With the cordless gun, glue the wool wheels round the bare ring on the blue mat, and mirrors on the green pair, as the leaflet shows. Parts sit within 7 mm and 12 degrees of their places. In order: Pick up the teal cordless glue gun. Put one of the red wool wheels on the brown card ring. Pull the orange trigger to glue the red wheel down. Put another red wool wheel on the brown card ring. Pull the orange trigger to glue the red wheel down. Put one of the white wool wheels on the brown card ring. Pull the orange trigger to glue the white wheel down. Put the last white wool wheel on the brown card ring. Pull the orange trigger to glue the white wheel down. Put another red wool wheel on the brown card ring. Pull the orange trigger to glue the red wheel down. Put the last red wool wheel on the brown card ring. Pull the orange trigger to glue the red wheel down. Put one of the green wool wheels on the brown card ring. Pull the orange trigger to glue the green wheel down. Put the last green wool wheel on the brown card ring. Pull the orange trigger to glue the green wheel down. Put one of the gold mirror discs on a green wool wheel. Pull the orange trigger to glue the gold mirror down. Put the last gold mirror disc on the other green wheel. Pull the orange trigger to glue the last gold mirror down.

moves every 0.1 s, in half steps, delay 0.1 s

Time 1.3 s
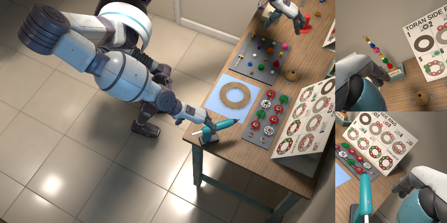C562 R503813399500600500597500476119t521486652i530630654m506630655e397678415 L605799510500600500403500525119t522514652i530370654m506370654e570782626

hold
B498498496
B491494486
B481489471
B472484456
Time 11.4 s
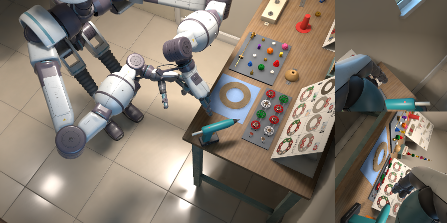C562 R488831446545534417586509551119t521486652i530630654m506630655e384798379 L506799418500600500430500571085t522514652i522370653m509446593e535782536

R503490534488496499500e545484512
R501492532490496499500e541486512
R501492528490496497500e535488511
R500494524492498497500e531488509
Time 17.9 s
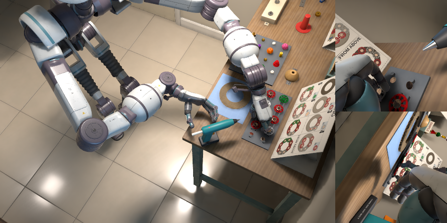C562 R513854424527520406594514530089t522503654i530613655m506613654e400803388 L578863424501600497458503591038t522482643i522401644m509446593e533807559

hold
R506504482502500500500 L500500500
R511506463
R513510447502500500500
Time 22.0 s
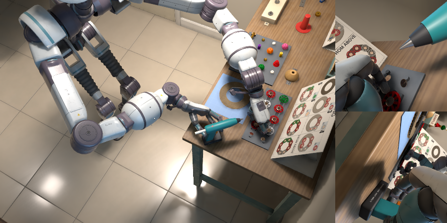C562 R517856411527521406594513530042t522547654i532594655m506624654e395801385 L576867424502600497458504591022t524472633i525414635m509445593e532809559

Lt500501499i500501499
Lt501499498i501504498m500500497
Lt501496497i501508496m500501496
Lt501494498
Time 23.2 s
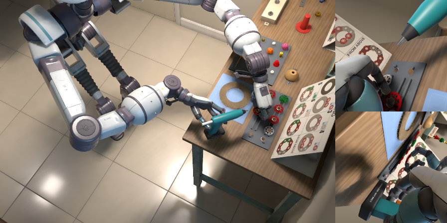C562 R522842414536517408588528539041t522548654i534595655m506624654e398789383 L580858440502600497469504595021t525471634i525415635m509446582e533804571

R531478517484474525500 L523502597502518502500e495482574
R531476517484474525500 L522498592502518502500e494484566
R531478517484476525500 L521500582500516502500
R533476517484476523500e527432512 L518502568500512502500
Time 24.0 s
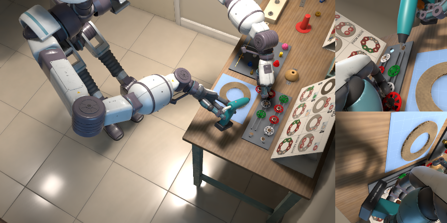C562 R536834421562512422554565553040t522549653i534595655m506624654e408762387 L586858467500600496486504599022t525471634i525415635m509444579e531799594

R533478517484474525500 L500500498502500500500
R533478517484474525500e524448524 L500500500
R534488525486480521500e528474525 Le500498500
R539504536491486515500
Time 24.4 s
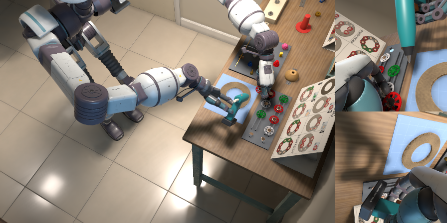C562 R545829426573514434530581551040t522549653i534596655m506624654e415748394 L586858466500600497486503599022t525471634i525415635m509444579e531799593

R538518544495492510500
R534522541498496504500
R519520532
hold
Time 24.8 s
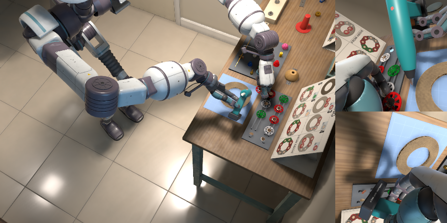C562 R551834434575516436524583550040t522549653i534596656m506624654e422749400 L586858467500600497486503599022t525471634i525415635m509444579e531799593

R500498502
hold
hold
R498502502498500500500
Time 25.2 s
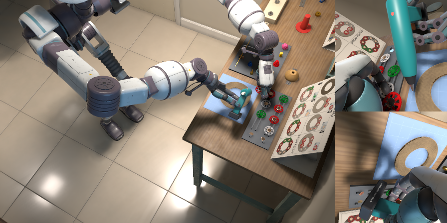C562 R551834435575516436525583550040t522549653i534596656m506624654e424751401 L586858466500600497486503599022t525471634i525415635m509444579e531799593

R494510501494500501500
R492514503492500503500
R492514503492502503500e508510505
R494508503494502501500e504518500
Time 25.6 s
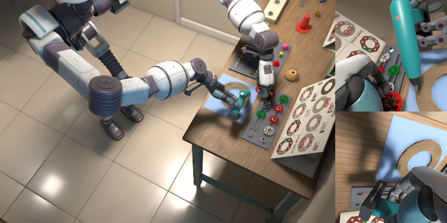C562 R550836435575514436524586546040t522549653i534596656m506624654e425751402 L586858466500600497486503599022t525471634i525415635m509444579e531799593

R496506502
hold
hold
R500498502500500500500m500499500
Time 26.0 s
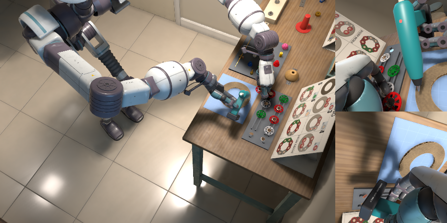C562 R550837435575513435523587544040t522550653i534596656m506624654e425754401 L586858466500600497486503599022t525471634i525415635m509444579e531799593

Rt508523491m500483500
Rt509523491
Rt510523491
Rm500489499
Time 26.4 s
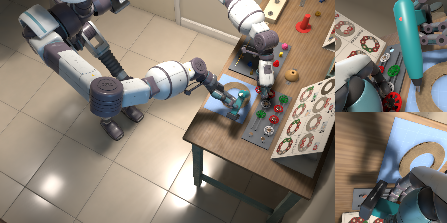C562 R550837435574513435523587544034t524549654i534596656m506611655e425753402 L586858466500600497486503599022t525471634i525415635m509444579e531799593

Rm500486499
Rt505524491m500485498
Lt499492497i501508498
hold
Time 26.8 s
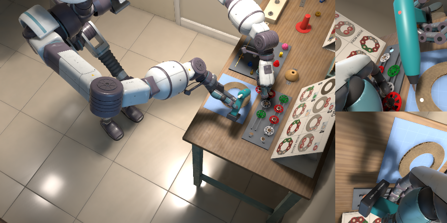C562 R550837435575513435523587544031t527548654i533596655m505603654e425753402 L586858466500600497486503599022t524471634i525415635m509444579e531799593

hold
Rt501525490m500517500
Rt500525490m500518500 Lt500496498i501507498
Rt500525490m501518500 Lt500498498i501505498
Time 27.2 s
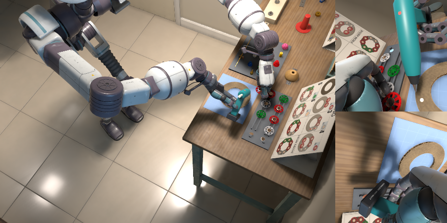C562 R550837435575513435523587544037t523549654i533596655m505616654e425753402 L586858466500600497486503599021t524471634i525414636m509444579e531799593

Rt504524491m501516498 Lm500500501
Rt510522492m500504500 Lm500501501
Rt514521492m499496500
Rt516521492m499492501
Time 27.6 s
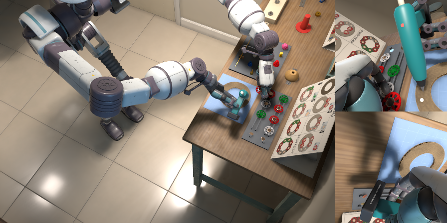C562 R550837435574513435523587544041t520550653i534596656m505627654e425753402 L586858466500600497486503599021t524471633i525414636m509444580e531799593

hold
hold
R486480481 L474506498
R472464457 L448514495
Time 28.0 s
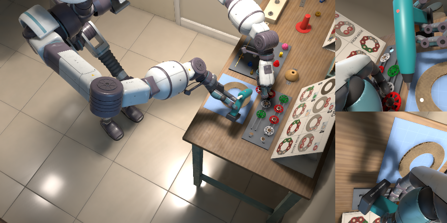C562 R550837435575513435523587544040t530549654i533597656m505621654e425753402 L586858466500600497486503599021t524471633i525414636m509445580e531799593

R460456434498500502500 L430522494
R455462426494498503500e438474458 L432524494498498500500t500497499i501506498
R456470428494498503500e434496454 L456534498i501507497
R465480441496500504500e445502463 L484540501500500500500t500496498i501508497
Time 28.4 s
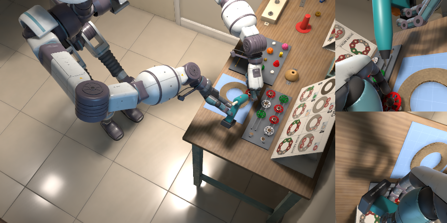C562 R541829422575513435521588542040t530549654i533597656m505621654e415748394 L573863465501600496485504599021t524471633i525414636m509445580e530800597

R483486466 L500528498t500495498m500499499
R495496488 L500522500
R500500500498500500500 Lt499497499i501506498
L500502502t500498498i501505498
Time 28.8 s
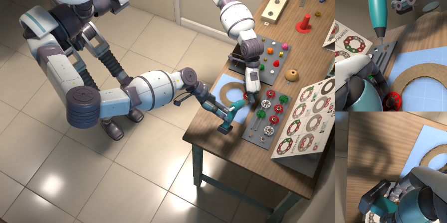C562 R538827415575513435520589541040t530549654i533597656m505621654e408748389 L572869465501600496485504599022t524471634i525414636m509444579e529803598

Lt500497498i501506498
Lt500496498i501507498
Lt500497499i501505499
Lt500499500i500502500
L500500500t500501500i500499500
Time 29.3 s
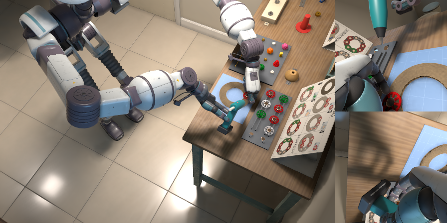C562 R538827415575512435520589540040t530549654i533597656m505621654e408748389 L572869465501600496485504599022t524471634i525414636m509444579e529803598

L500498500
L500496500t500502500i500498500
Li500498500m500500501
L500494500t500505500i499495499m500501506
L500488500t498507506i498492504m500500507
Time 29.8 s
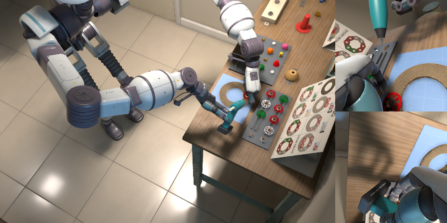C562 R538827415575513435520589540040t530549654i533597656m505621654e408748389 L572868465501600497485503599024t524473634i525412636m509444579e529802598

L502480500t496508510i498491509m500500507
L510468501500494500500t498505508i498494508m500500507
L526460500500486500500m500501506e504480500
L556464499500478500500t501501501m500501505
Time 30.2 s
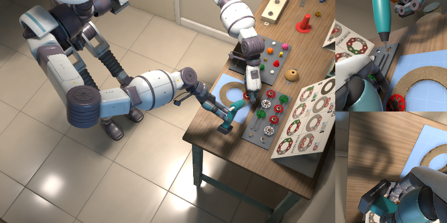C562 R538827415575512435520589540040t530549654i533597656m505621654e408748389 L573863465501600497482504598038t521481643i523402644m509445589e530800598

L585476498500472500500
L600488499500468500500
L602494499500470500500
L576506501500478498500
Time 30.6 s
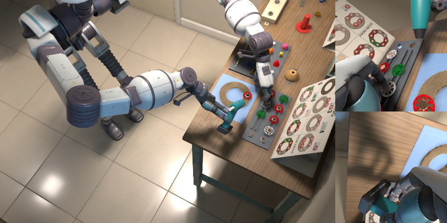C562 R538827415575513435520589540040t530549654i533597656m505621654e408747389 L588859465501600497466503594038t522482643i522402644m509446593e531799594

L546520502500486498500
L520518502
hold
hold
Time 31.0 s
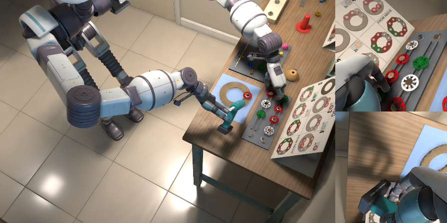C562 R538827415575513435520589540040t530549654i533597656m505621654e408747389 L600861465501600497455503589038t522482643i522402644m509445593e532801589

L500500500
L500502500t501498496i501501497
L500512500500498498500t502495491i502505492
L502524500t502495491i502505492
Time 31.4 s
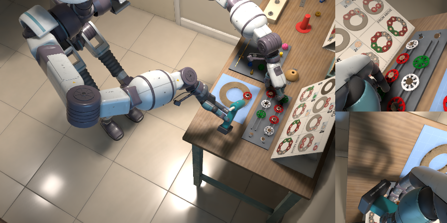C562 R538827415575512435520589540040t530549654i533597656m505621654e408747389 L600862465502600497455504589034t523480639i523405641m509445593e532801589

L502530500t500498500i500502500e500504496
L502526500t500500499i500500499
L502514500t500499501i500501499
Lt501496499i501505497m500500497
